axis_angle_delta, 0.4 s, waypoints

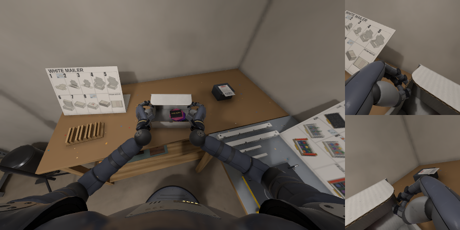R 572 -99 145, 81 42 -40, 55 -79 28, 2, tips 25 39 124, 24 60 128, 9 53 125, -10 43 56, -22 41 51. L 571 125 146, 82 -42 -40, -54 -79 -28, 2, tips 21 -42 124, 26 -64 127, 7 -55 125, -10 -43 56, -22 -42 51. Base. Head 1 52. Camera 123 1 631, 62 1 -79, 1 -100 0

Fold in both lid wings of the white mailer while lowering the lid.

right position: -0.8 0.5 -2.8; rotation: 0.01 -0.97 0.25 9.6; gripper: 0.0; thumb: -0.7 1.9 -0.8; index: -0.3 -1.9 -0.7; middle: -0.3 -1.0 -0.5; ring: 0.0 0.0 0.0; little: 0.1 0.0 0.0
left position: -0.8 -0.7 -2.7; rotation: 0.01 -0.97 -0.24 10.0; gripper: 0.0; thumb: -0.3 -2.0 -0.9; index: -0.5 1.9 -0.6; middle: -0.2 1.2 -0.5; ring: 0.0 0.1 0.0; little: 0.0 0.0 0.0
base: 0.0 0.0 0.0
